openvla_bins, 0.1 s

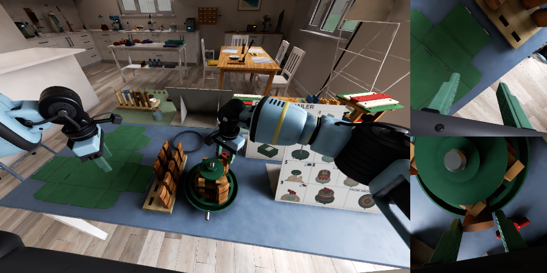R 79 85 556, -2 76 65, -72 -46 52, 48. L -325 82 454, 1 74 68, 46 60 -66, 54. Base. Camera 586, 0 -74 -67

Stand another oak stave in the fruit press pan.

131 119 119 128 131 130 111 140 128 136 128 139 138 110 128 128 128
